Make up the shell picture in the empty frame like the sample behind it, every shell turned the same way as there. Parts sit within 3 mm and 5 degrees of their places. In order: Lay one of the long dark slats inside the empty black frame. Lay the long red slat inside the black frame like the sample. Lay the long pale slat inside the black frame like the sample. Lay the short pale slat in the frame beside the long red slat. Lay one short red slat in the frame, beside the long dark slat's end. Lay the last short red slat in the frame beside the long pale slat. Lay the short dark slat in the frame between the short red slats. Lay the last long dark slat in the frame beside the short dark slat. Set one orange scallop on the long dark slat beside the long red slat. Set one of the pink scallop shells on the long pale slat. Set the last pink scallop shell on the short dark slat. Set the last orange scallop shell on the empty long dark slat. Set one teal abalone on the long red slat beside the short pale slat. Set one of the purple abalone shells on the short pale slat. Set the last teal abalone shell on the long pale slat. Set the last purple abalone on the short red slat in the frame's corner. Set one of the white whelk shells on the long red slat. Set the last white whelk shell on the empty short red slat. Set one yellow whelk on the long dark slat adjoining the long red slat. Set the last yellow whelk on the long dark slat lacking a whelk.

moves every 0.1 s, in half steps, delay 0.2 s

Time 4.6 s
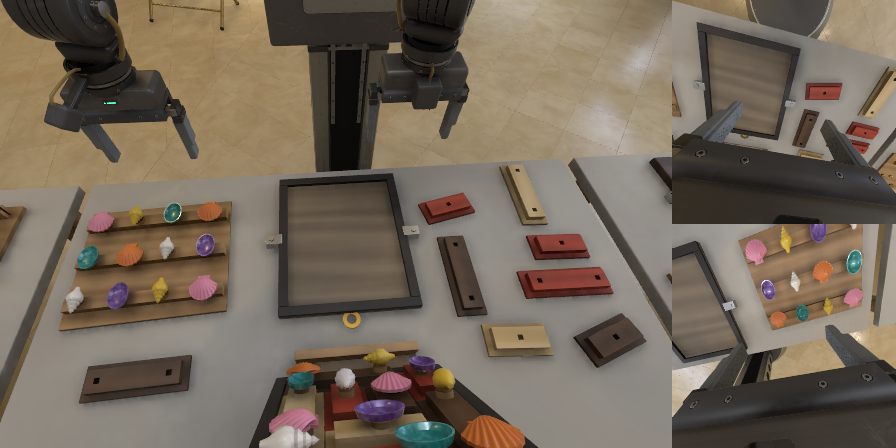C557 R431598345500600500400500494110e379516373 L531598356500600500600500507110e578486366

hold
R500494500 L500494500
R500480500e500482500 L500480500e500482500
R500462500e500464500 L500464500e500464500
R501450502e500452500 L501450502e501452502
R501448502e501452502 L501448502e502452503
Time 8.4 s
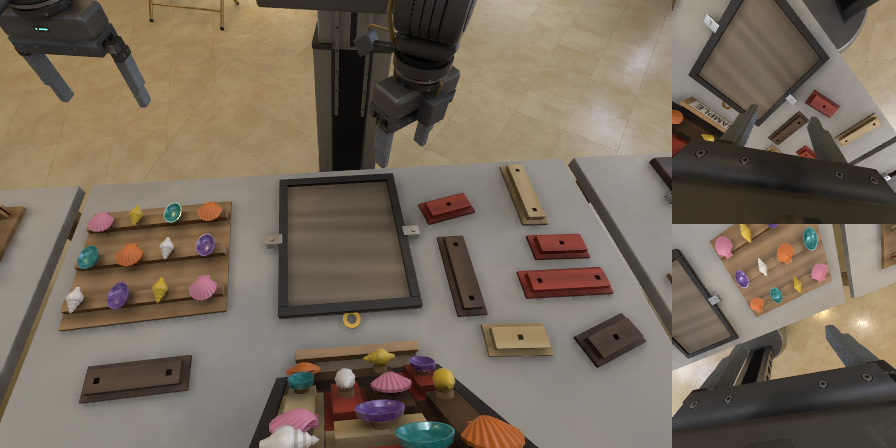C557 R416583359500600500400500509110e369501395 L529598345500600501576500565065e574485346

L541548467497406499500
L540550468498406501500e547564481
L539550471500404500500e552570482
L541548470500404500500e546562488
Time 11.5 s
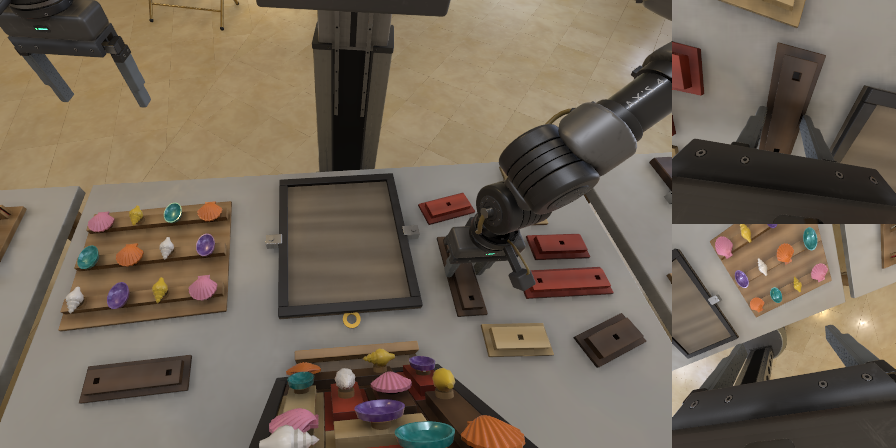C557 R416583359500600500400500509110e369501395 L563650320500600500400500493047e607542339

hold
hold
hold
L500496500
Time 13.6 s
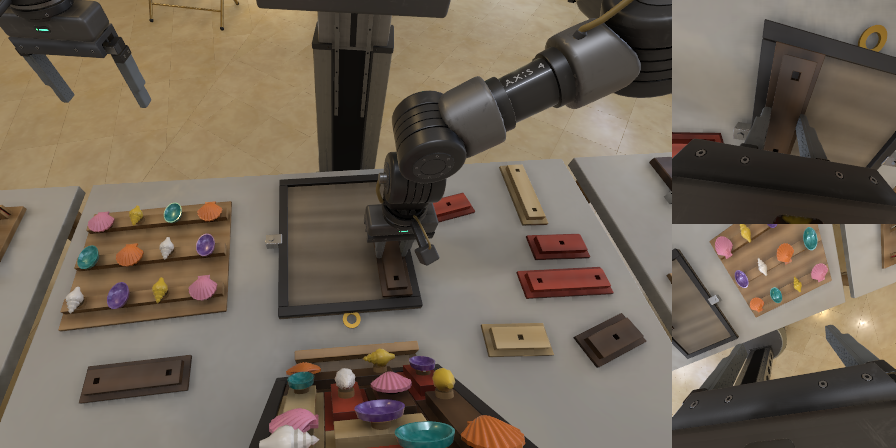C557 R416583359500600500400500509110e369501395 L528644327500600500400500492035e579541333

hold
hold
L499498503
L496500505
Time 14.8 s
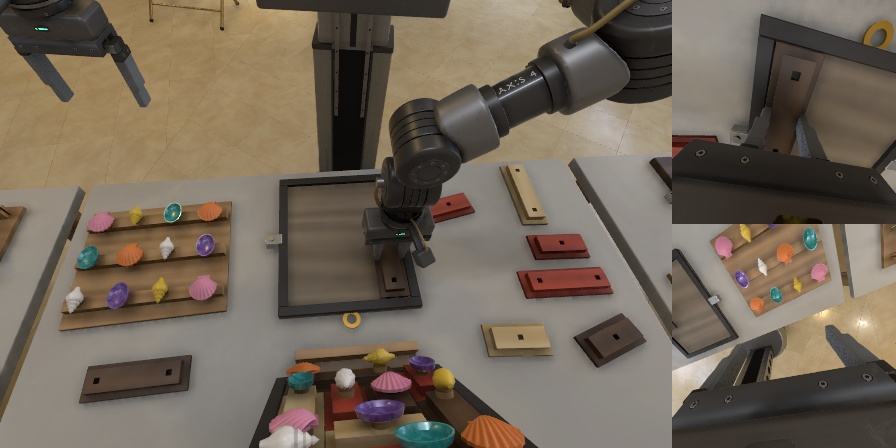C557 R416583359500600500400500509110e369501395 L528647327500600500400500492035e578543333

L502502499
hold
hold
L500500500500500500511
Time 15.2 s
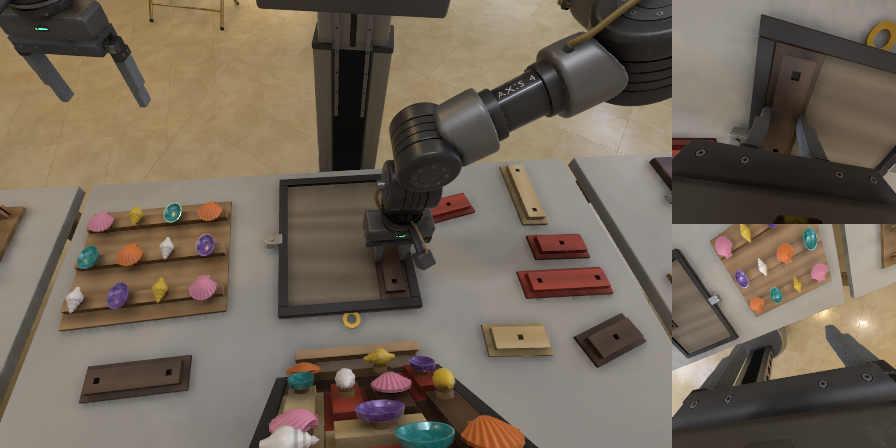C557 R416583359500600500400500509110e369501395 L528648327500600500400500492035e578544333

hold
hold
hold
L501498502
L503482501500498500500
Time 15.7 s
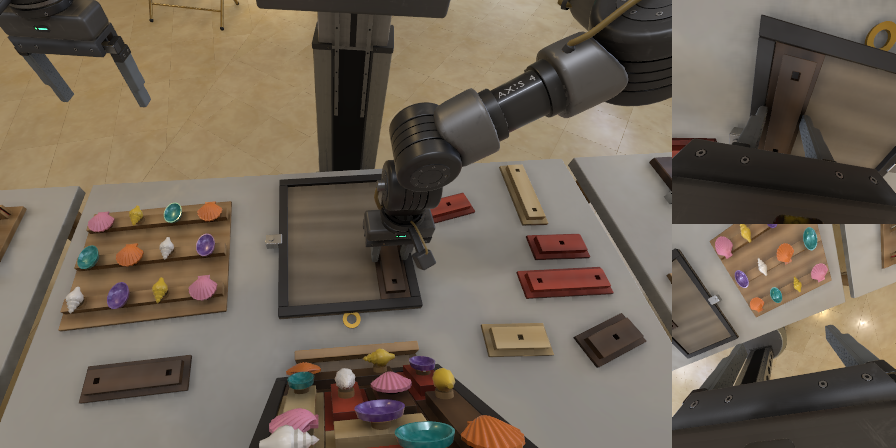C557 R416583359500600500400500509110e369501395 L528648327500600500400500492046e578544333

L511466499500492500500
L544462493500476500500
L583466488500460500500
L612480483500446500500
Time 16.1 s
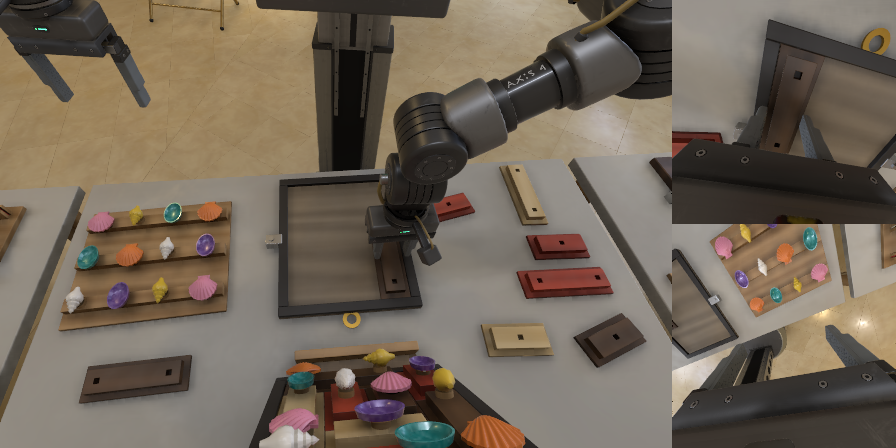C557 R415583359500600500400500509110e369501395 L530644327500600500401500488046e580542333

L625492482500434500500e615490525
L630498482500426500500e614496532
L629498480500424500500e608494538
L630502482502424499500
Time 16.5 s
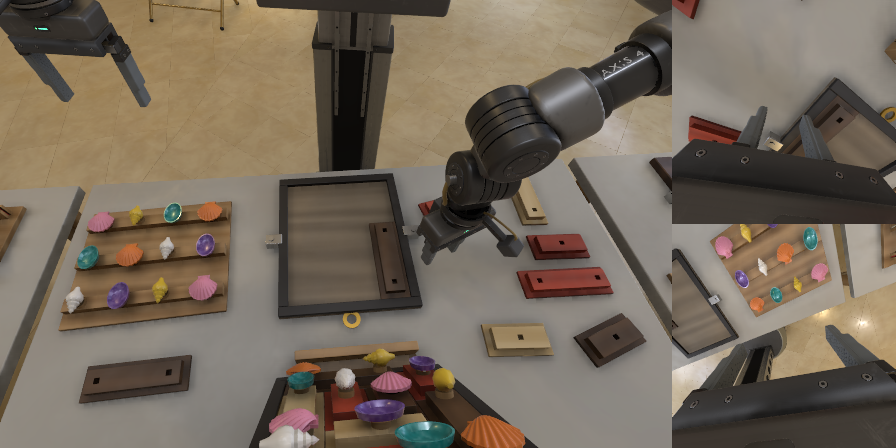C557 R416582359500600500400500509110e369500395 L557640323500600500418500442046e606538338

L629498480500424500500
L630500482500424500500
L631500479500426500500
L627504481500434500500
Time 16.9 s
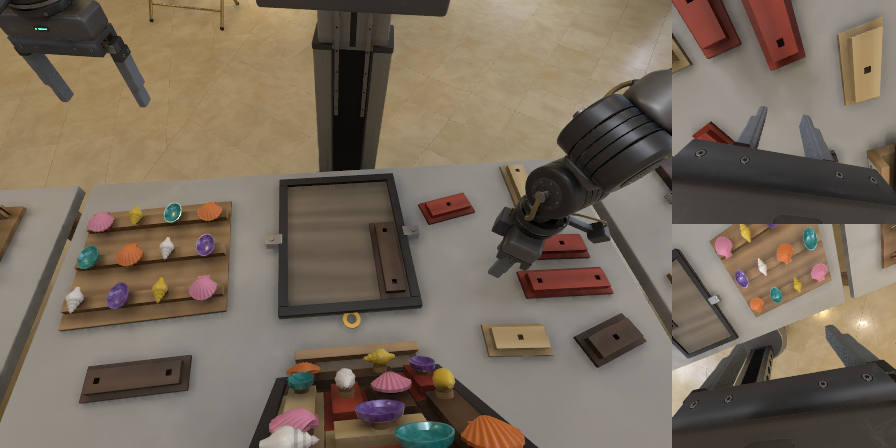C557 R415583359500600500400500509110e369501395 L580640320500600500455500411046e622538345

L619506483500442500500e552498539
L593512486500460500500e535500529
L567514488499478498500
L536518495501490497500
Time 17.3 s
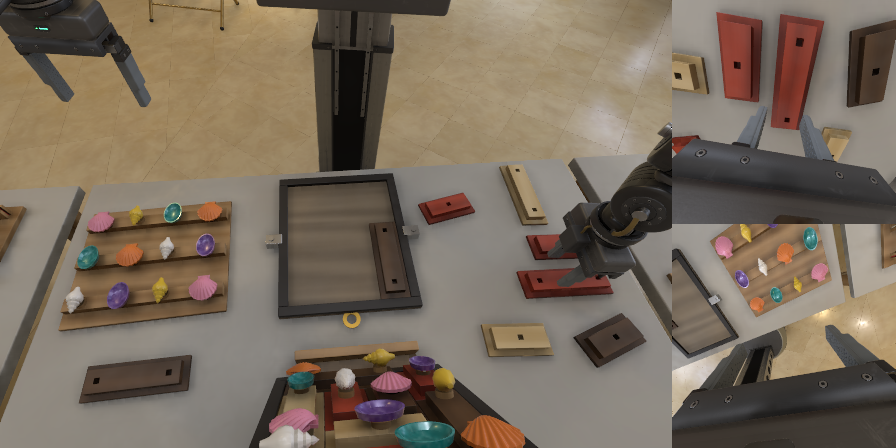C557 R416582359500600500400500509110e369500395 L608641316499600500501500400046e638539357

L511514499
L500514500
L497510499
L498506501
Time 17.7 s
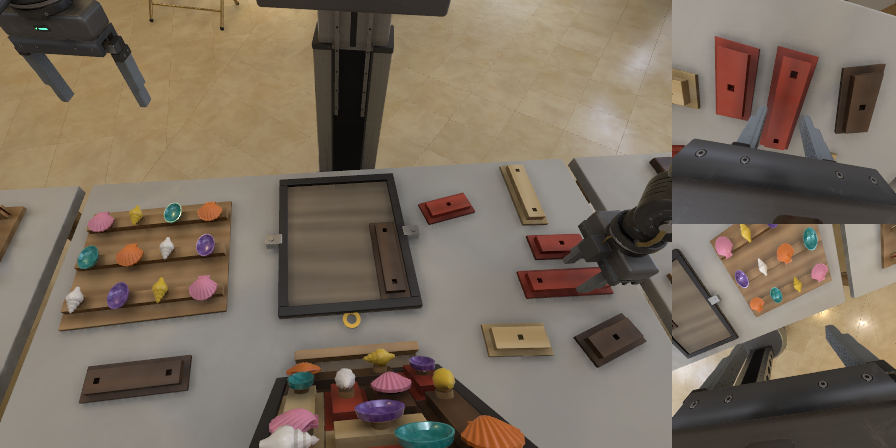C557 R416583359500600500400500509110e369501395 L612644315500600500506500400046e639541358

hold
hold
L500500500
hold
hold
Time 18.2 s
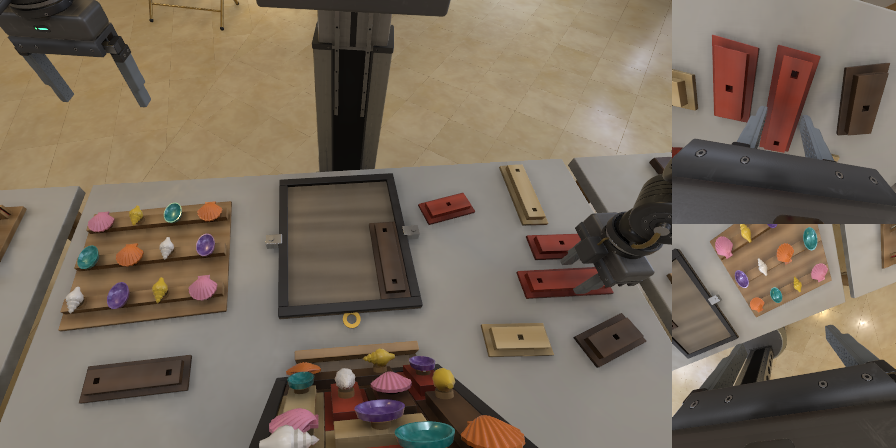C557 R416583359500600500400500509110e369501395 L612645315500600500506500400046e639541358

L499510498
L499520498
L500522500
L500518500
L500510500
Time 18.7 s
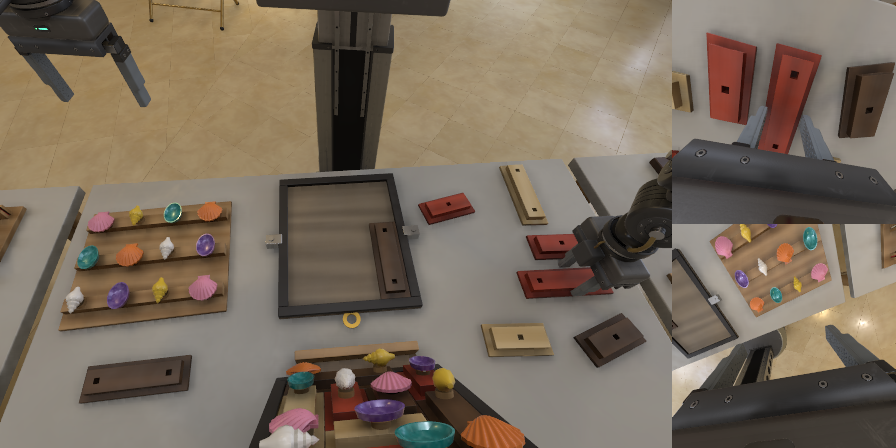C557 R416583359500600500400500509110e369501395 L612648315500600500506500400046e638543357

L500504500498500501484
hold
hold
hold
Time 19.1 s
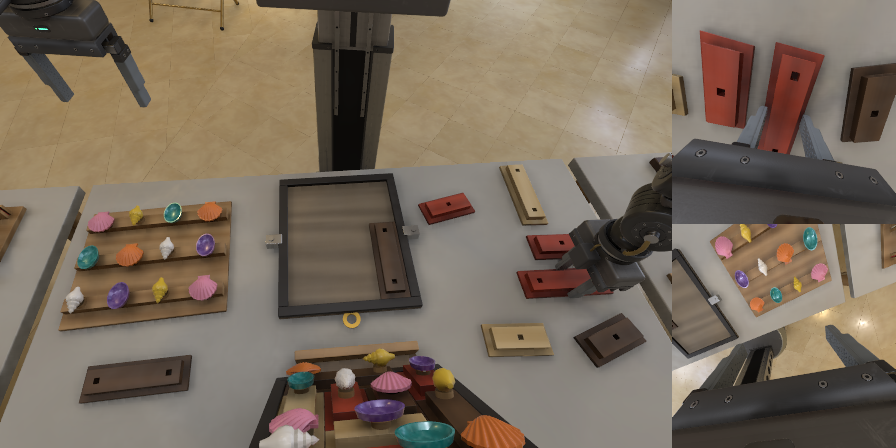C557 R416583359500600500400500509110e369501395 L612650315500600500506500400041e638544357

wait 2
L500496500
L500480500
L494462501
L468446500
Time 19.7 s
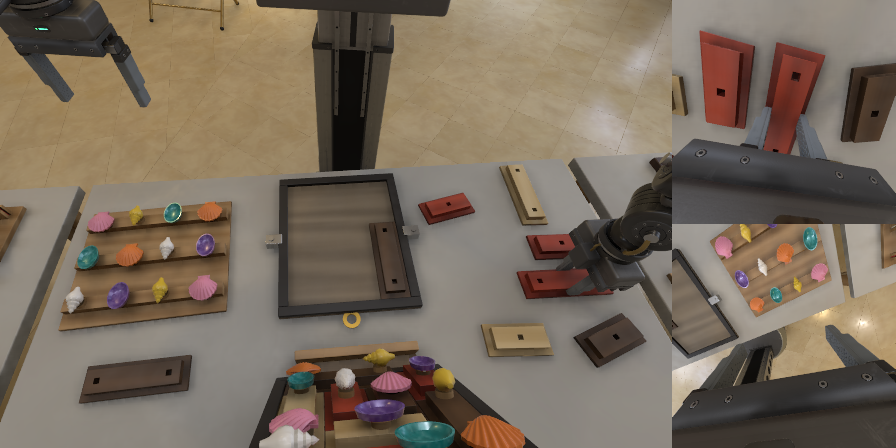C557 R416583359500600500400500509110e369501395 L612649315500600500506500400035e638543358

L436442500
L400456497
L376478496e433494446
L366494495e416498440
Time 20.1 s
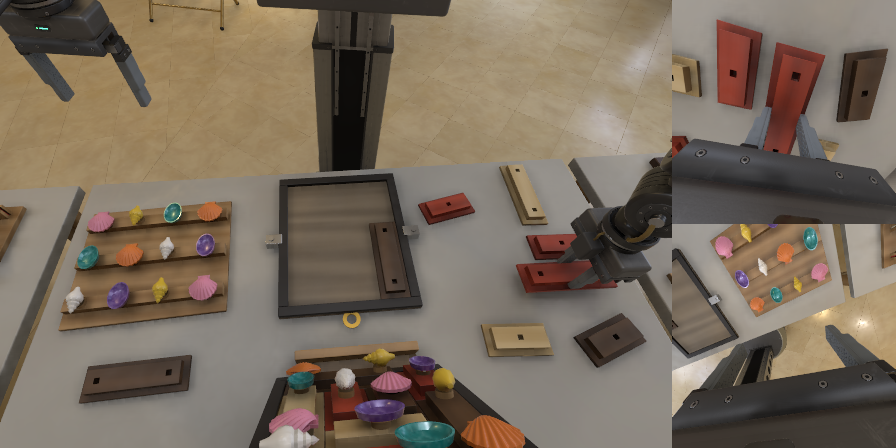C557 R416582359500600500400500509110e369501395 L603639315500600499506499400035e635539355

L365498496
L366500498500498500500
L368500498
L366498498
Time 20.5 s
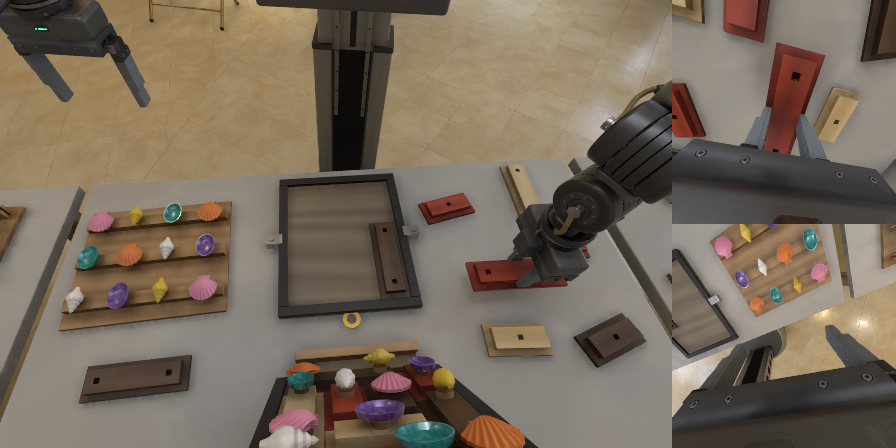C557 R416583359500600500400500509110e369500395 L579637314500600500506500400035e622539345

L366500498501500502500e391508465
L365500496e382506470
L365498496e377506477
L366498498
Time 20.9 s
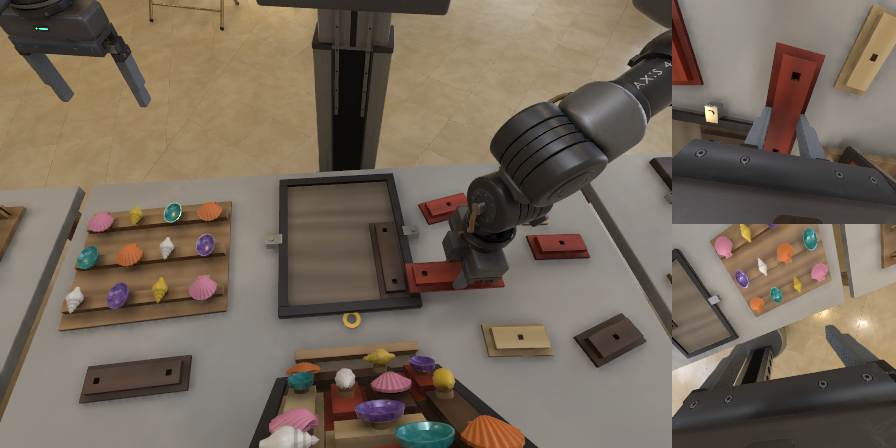C557 R416583359500600500400500509110e369500395 L551638313500600500507500400035e600542337

L368498498498498501500
L372502497
L379508497
L405518498500500500500
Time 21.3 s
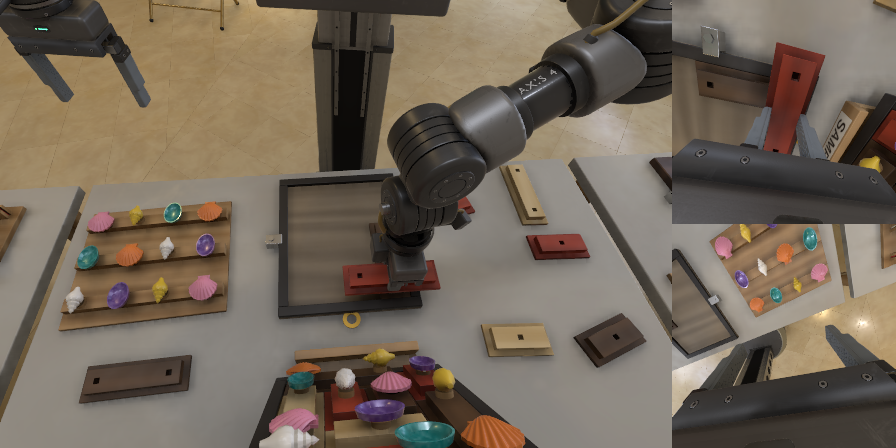C557 R416583359500600500400500509110e369501395 L523637312500600500507500400035e574543333

L435526498
L467524498
L490518499
L502512499
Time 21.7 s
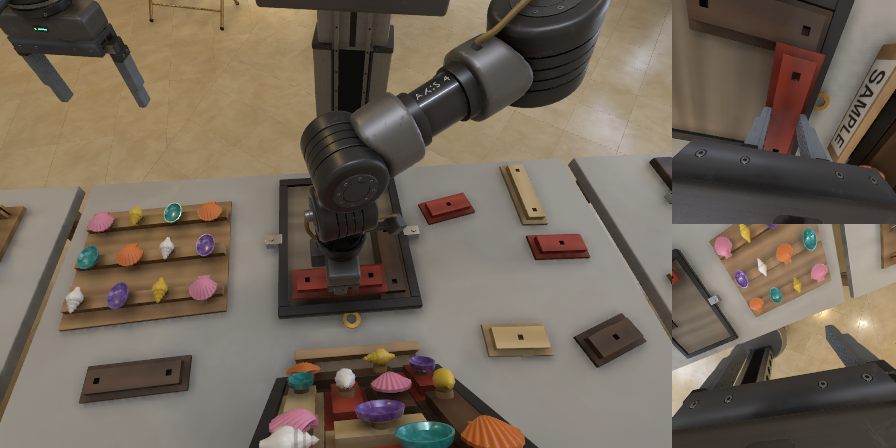C557 R415583359500600500400500509110e369501395 L502641311500600500508500400035e552547337

L503510501
hold
L500502500
hold
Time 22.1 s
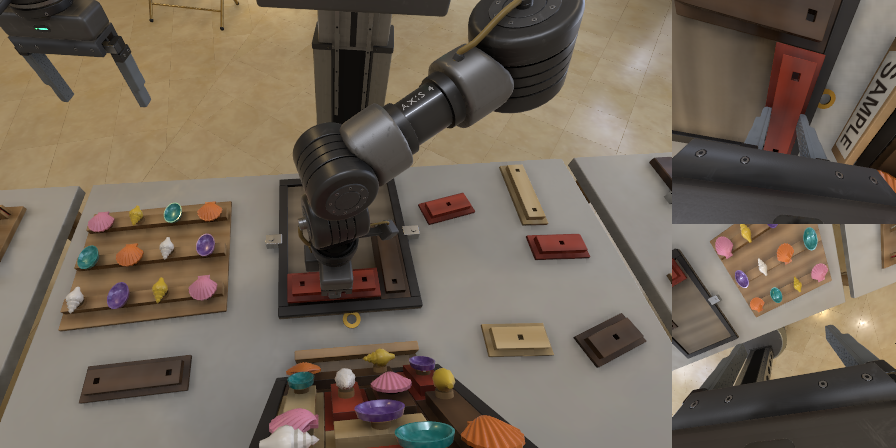C557 R416583359500600500400500509110e369501395 L501644311500600500508500400035e550550338

hold
hold
L501504502
L501506502
L503508501
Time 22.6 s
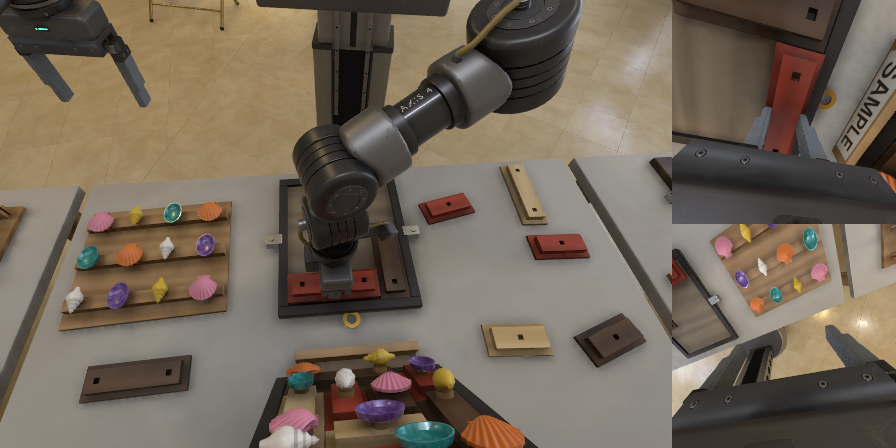C557 R416583359500600500400500509110e369501395 L501644311500600500508500400035e550550338

L502510499
L502510499
L499508498
L499506498
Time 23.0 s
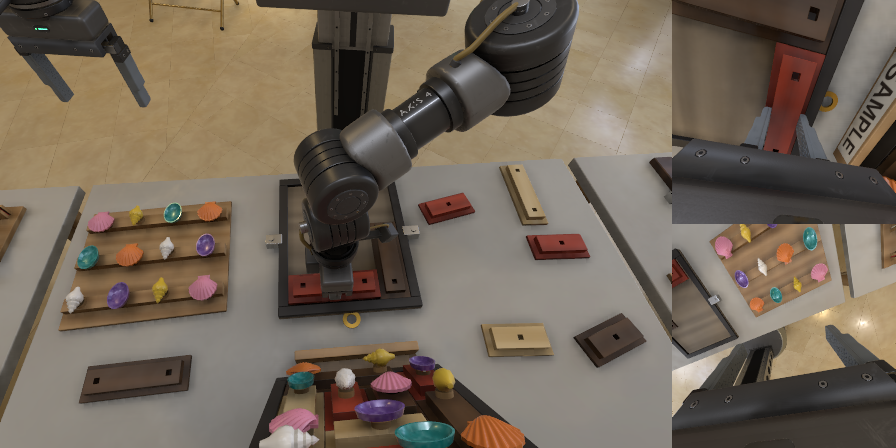C557 R416583359500600500400500509110e369501395 L501647311500600500508500400035e549552338

L500506500
L500502500
hold
hold
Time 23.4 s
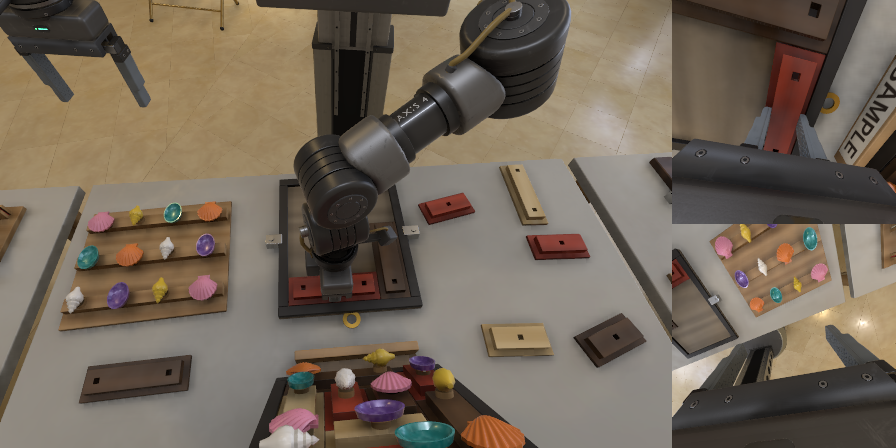C557 R416583359500600500400500509110e369501395 L501648311500600500508500400035e549552338

L500502500500500500512
hold
hold
hold
L501490502
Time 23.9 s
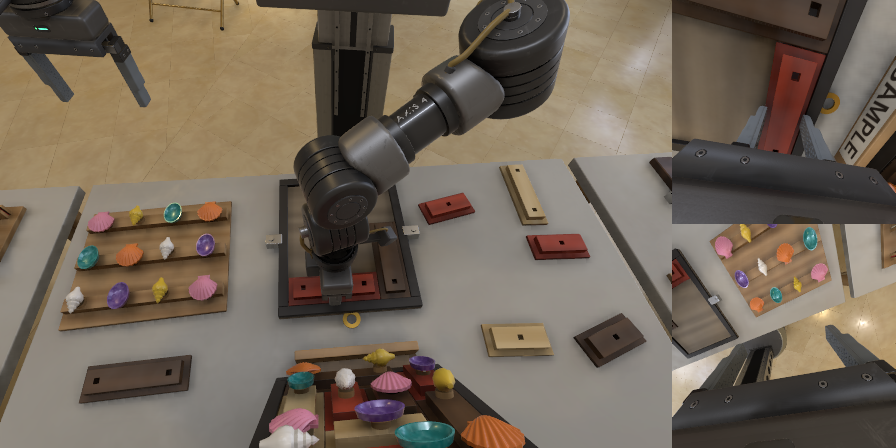C557 R416583359500600500400500509110e369501395 L501648311500600500508500400047e549553338

L503474501500502500500
L522462511500510500500e534464483
L554462527500522500500
L586472546500532500500
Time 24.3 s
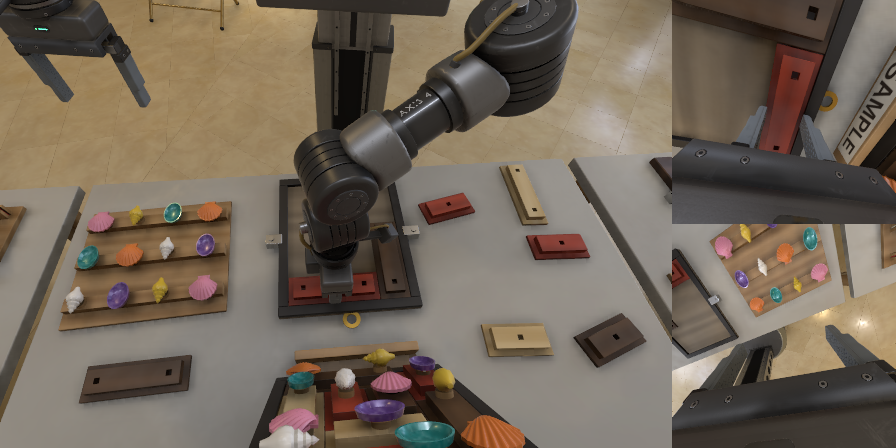C557 R415583359500600500400500509110e369501395 L502645311500600500507500400047e550551338

L602484555500540500500
L611494559502546499500
L615498561502550499500
L612500561502550499500e614482507
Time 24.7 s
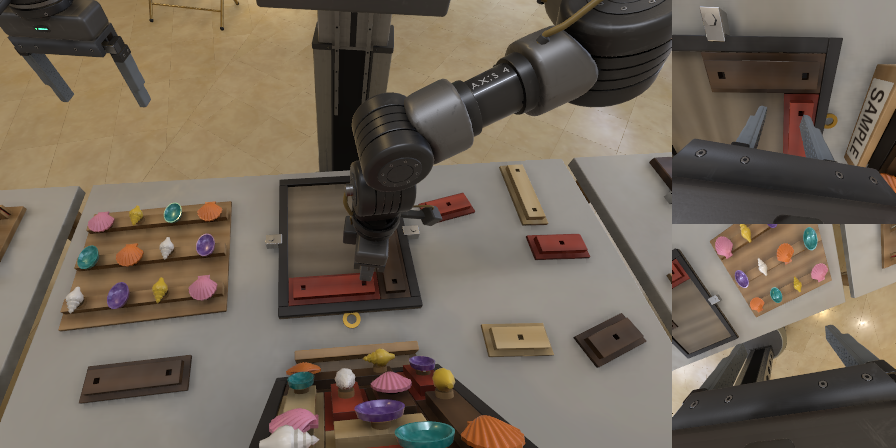C557 R416583359500600500400500509110e369501395 L522640322500600499478499403047e575544333

L612500561502554499500e611482513
L615500561502556499500e610486520
L615502561502556499500e607490527
L614500560502554499500e606488534
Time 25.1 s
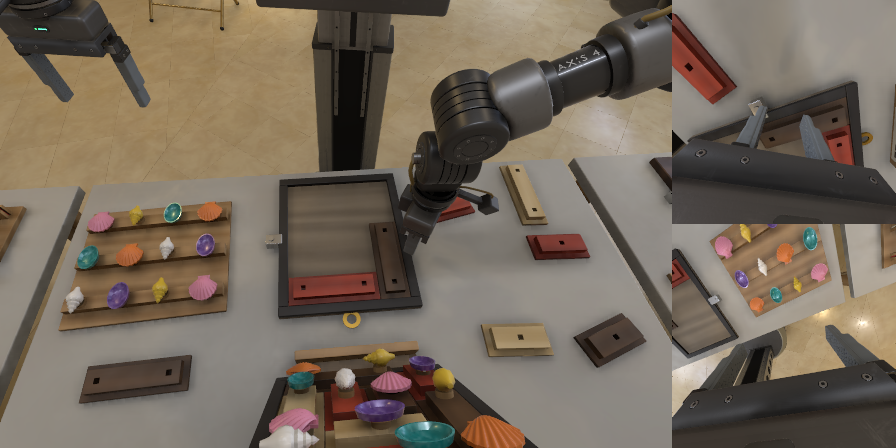C557 R415583359500600500400500509110e369501395 L546640335500600500442500418047e599541336

L611500559500554500500e607490543
L610500560500554500500
L612502561502552499500
L612500561502550499500
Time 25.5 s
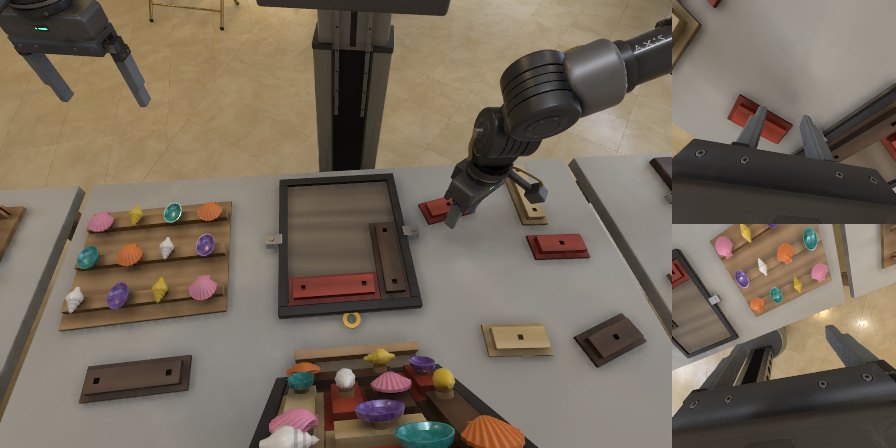C557 R416583359500600500400500509110e369501395 L569640348500600499415500447047e622539345

L612500561500550500500
L609502558500546500500e615514610
L609504558500542500500e608510623
L595508550500534500500
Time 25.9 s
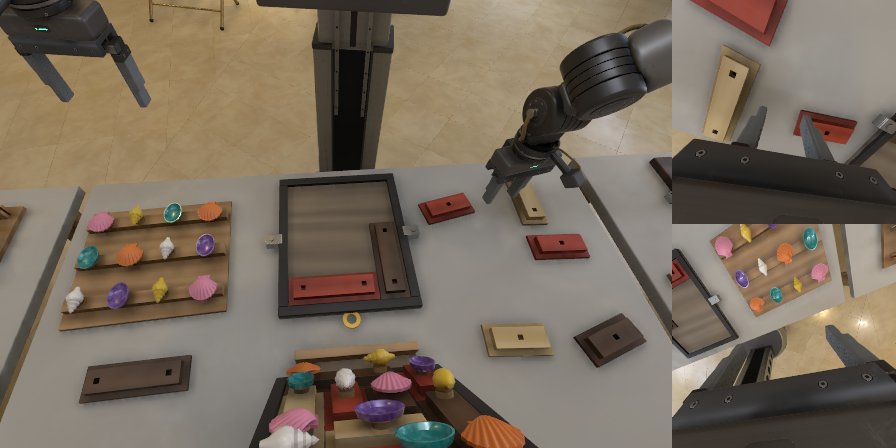C557 R416583359500600500400500509110e369501395 L590640359499600500403499476047e639539358

L573514539499522498500
L543518524501510497500
L518518508
L503514501
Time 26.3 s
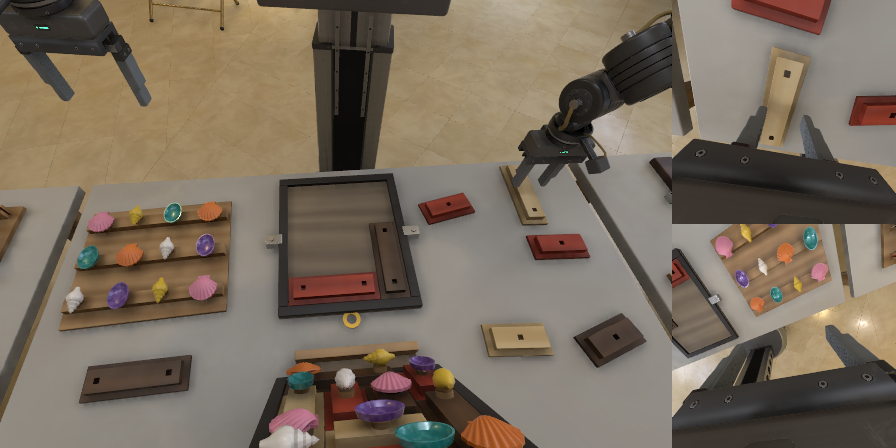C557 R416582359500600500400500509110e369501395 L607642369500600500400500496047e657540381

L499512498500500500500
hold
L500504500
hold
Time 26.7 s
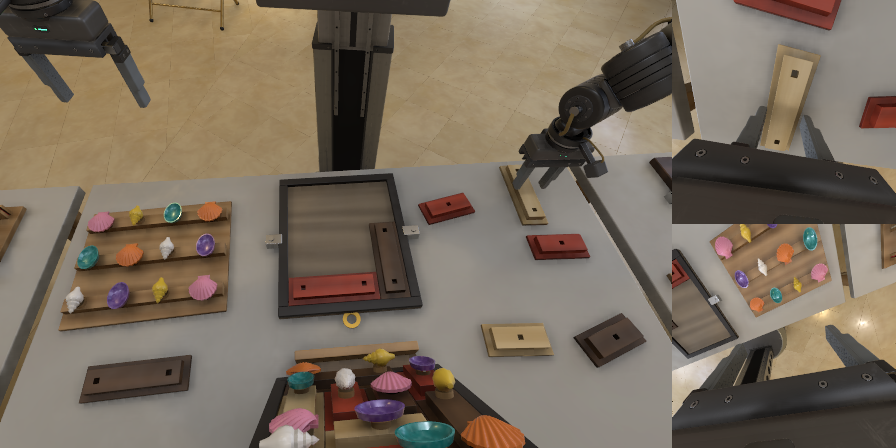C557 R416583359500600500400500509110e369501395 L608645369500600500400500497047e658542383

hold
hold
L500510500
L499520503
L499522503
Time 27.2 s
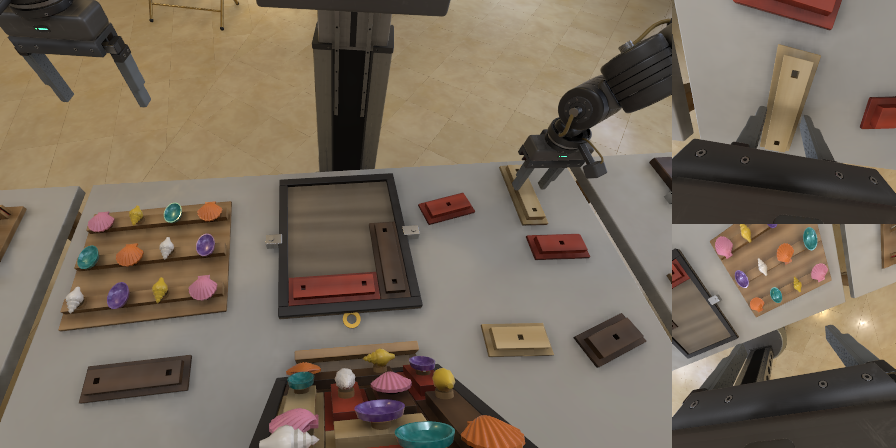C557 R416583359500600500400500509110e369501395 L608645369500600500400500497047e658542383

L500516500
L500510500
L500504500500500500484
hold
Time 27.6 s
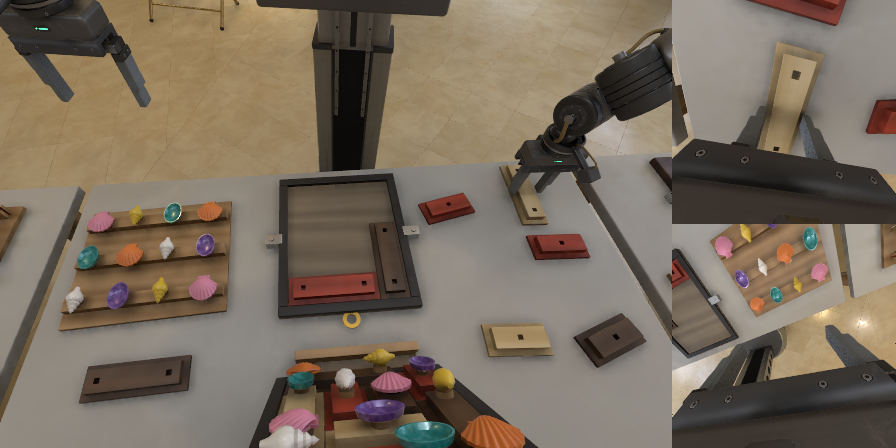C557 R416583359500600500400500509110e369501395 L608649369500600500400500497047e657544382

hold
hold
L500496500
L500482500
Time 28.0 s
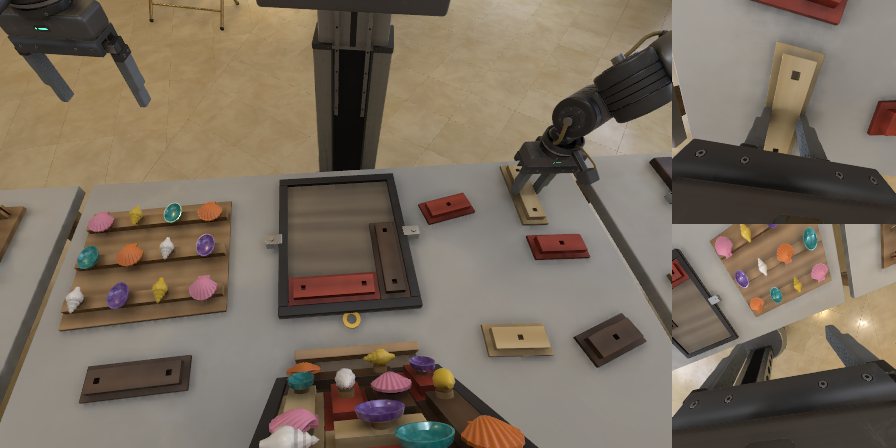C557 R416583359500600500400500509110e369501395 L608650369500600500400500497036e657544382

L495462498
L466446492
L434442484
L400458474e422484386
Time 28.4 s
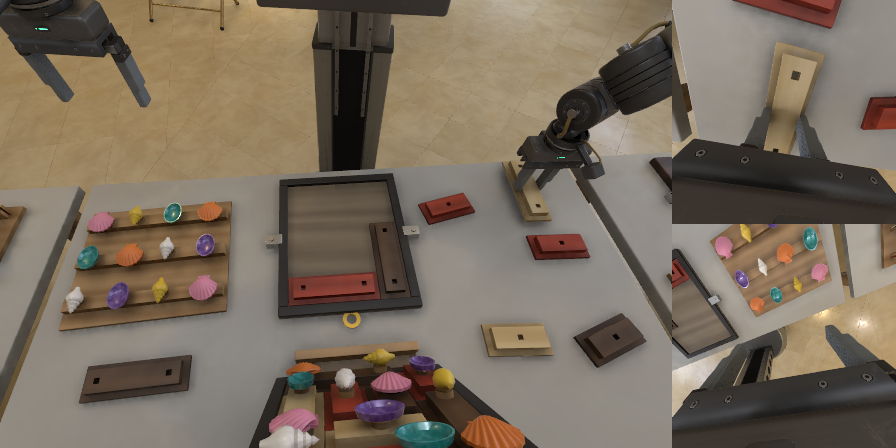C557 R416582359500600500400500509110e369501395 L606643369500600500400500497035e657542381

L378480468500498500500e389496368
L367494467e365502367
L365498468
L365498468
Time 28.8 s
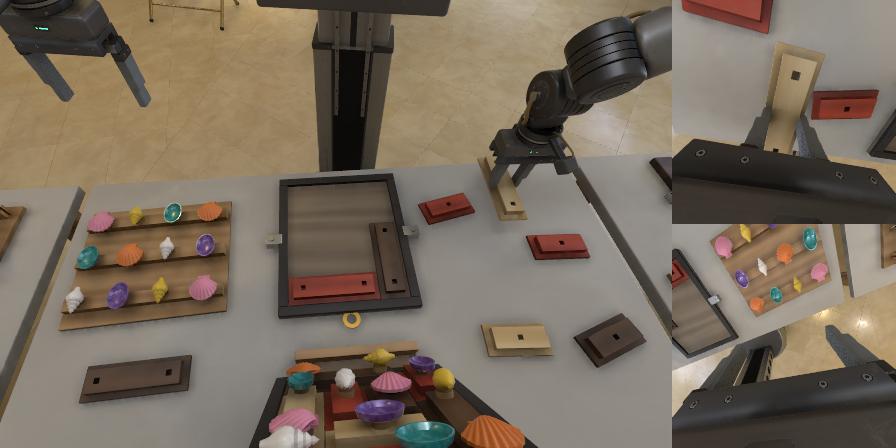C557 R416583359500600500400500509110e369501395 L586638363500600500400500496035e643540362

L368498469500498500500
L368498469
L369500468501498502500e364498458
L367500467
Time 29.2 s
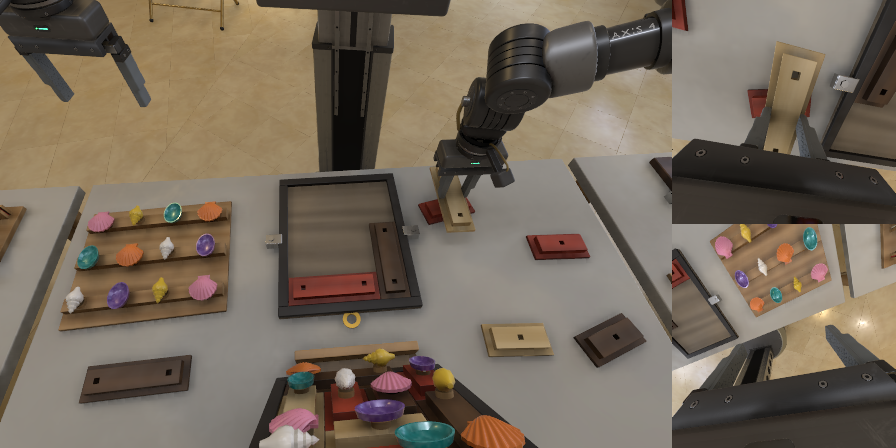C557 R416583359500600500400500509110e369501395 L558637356501600500400501495035e613541341

L367498467498498501500
L368498469498498501500
L369498468
L369500468
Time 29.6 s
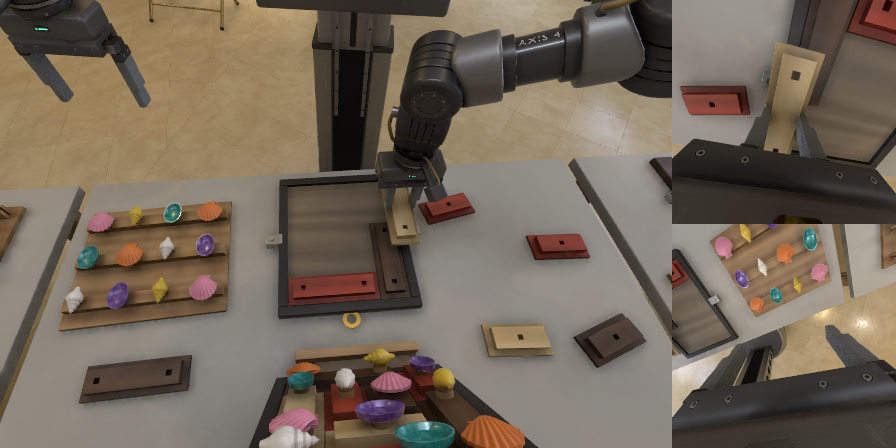C557 R416583359500600500400500509110e369501395 L527637349500600500400500494035e579542333

L369500468500498500500e379500513
L372504469e379500522
L377506469
L404518476
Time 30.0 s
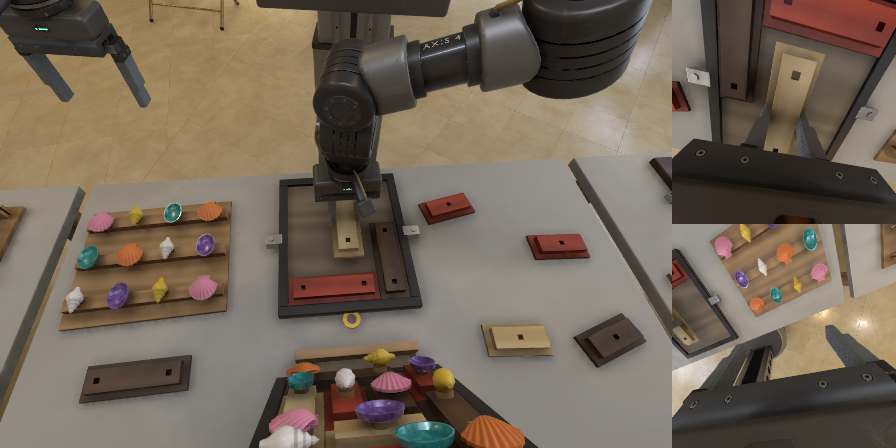C557 R416583359500600500400500509110e369501395 L503638342501600501400501493035e560542334

L436526484
L472526491
L493520495
L502512499
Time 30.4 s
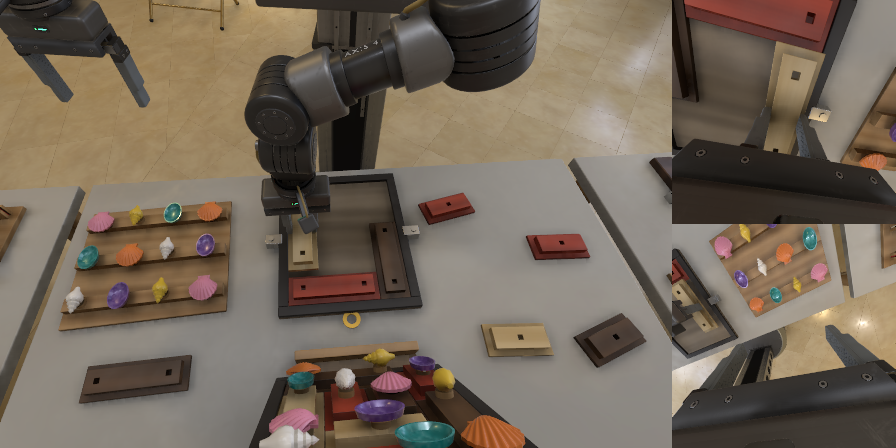C557 R415583359500600500400500509110e369501395 L485642338501600501400501492035e540545340

L503510501
hold
hold
L502500499
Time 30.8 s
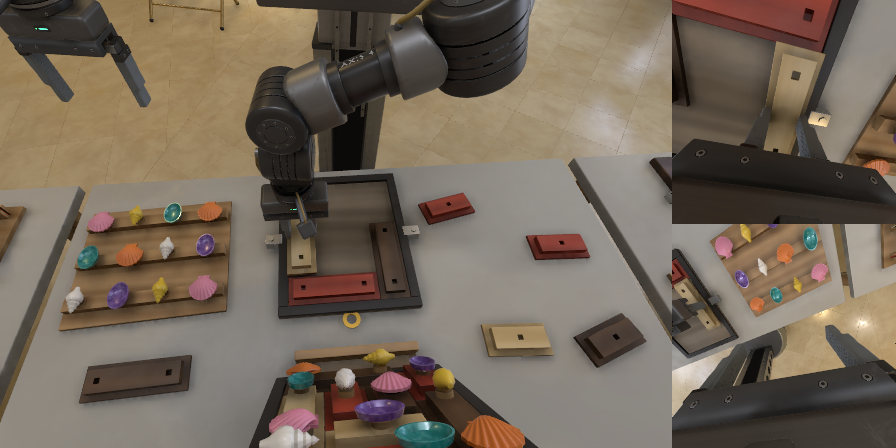C557 R416583359500600500400500509110e369501395 L485644338500600500400500493035e538547341

hold
L500500500
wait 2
L504502503
L505504504
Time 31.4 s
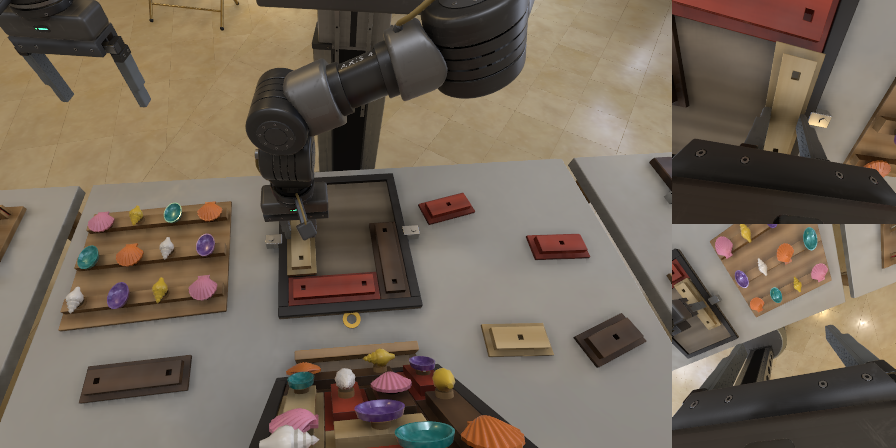C557 R416583359500600500400500509110e369501395 L485645338500600500400500493035e538548341

L504506503
L501508502
L500510500
L497510499
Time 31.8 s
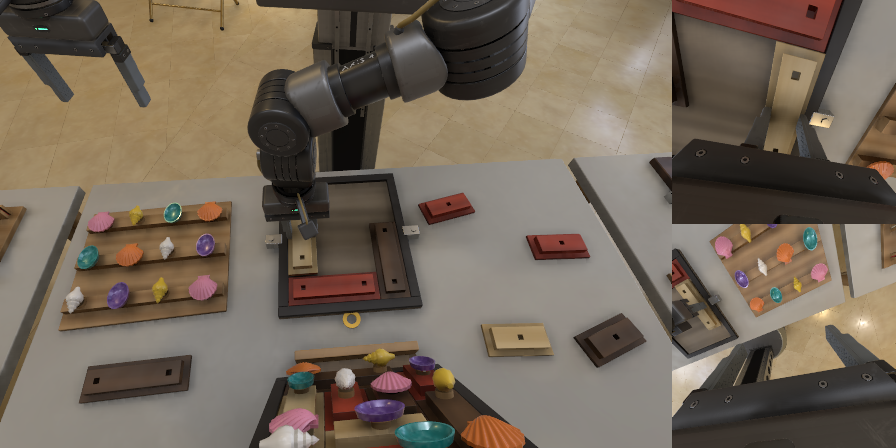C557 R416583359500600500400500509110e369501395 L485646338500600500400500492035e539549341

L497506499
L499504498
hold
L500502500
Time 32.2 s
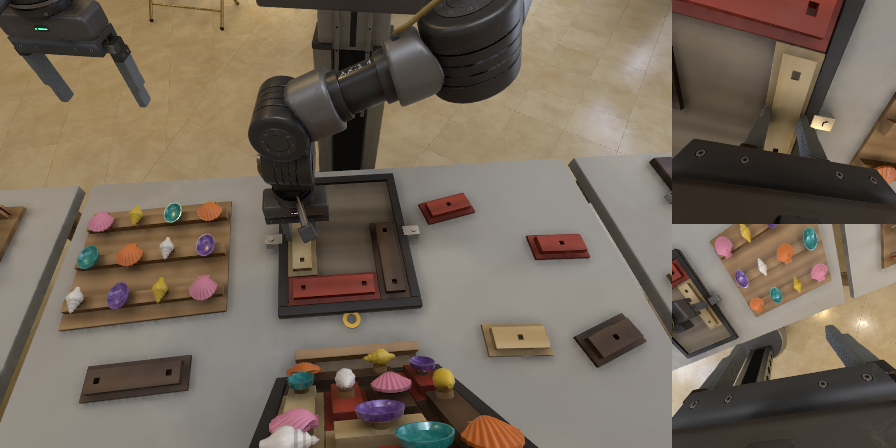C557 R415583359500600500400500509110e369501395 L485648338500600500400501493035e538550342

hold
hold
L500500500500500500511
hold
hold
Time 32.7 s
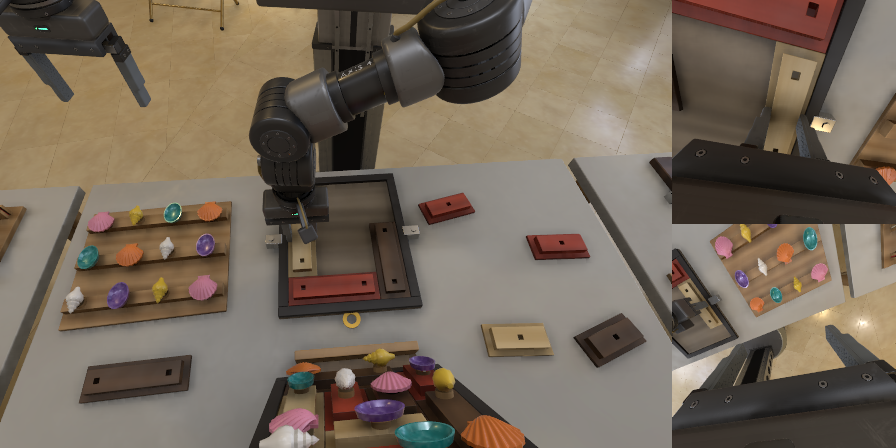C557 R416583359500600500400500509110e369501395 L485648338500600500400500493036e538550342

hold
L501492502500498500500
L503476501
L521464488500490500500
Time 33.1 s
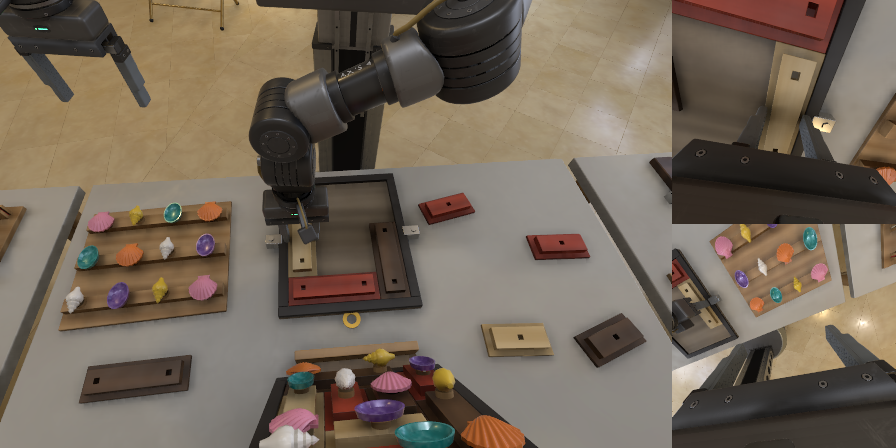C557 R416583359500600500400500509110e369501395 L485647338500600500400500492046e538550342

L555462471500478500500
L587472458500466500500
L607486449500458500500
L614494445500452500500e611492477
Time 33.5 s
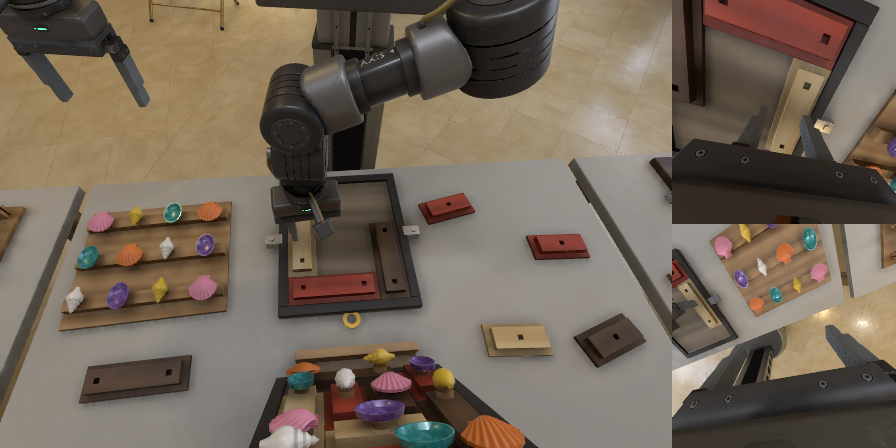C557 R415583359500600500400500509110e369501395 L492641334500600500402500481046e544546339

L615498444500448500500e608496483
L615498447500446500500e607496490
L615500447500444500500
L615500444500442500500
